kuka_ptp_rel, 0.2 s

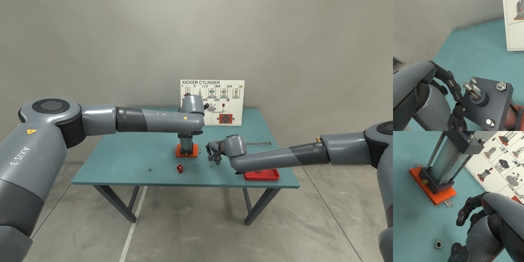R joints 78 59 -107 113 29 -41 87, 565 -84 66, -1 0 -100, 94 33 0, 16, tips 17 24 108, 26 69 109, 6 43 75, -13 40 66. L joints 87 39 -91 94 62 -93 127, 637 84 172, 1 0 -100, -62 -78 -1, 1, tips 16 -33 108, 25 -56 109, 6 -45 63, -14 -43 56. Torso joints 672. Base. Head 0 42. Camera 134 0 634, 74 0 -67, 0 -100 0

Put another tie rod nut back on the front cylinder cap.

R: GRIP(15.8)
L: PTP_REL {A1 -0.28, A2 -0.22, A3 -0.14, A4 -0.26, A5 -0.26, A6 0.23, A7 0.09}
L: GRIP(0.0)
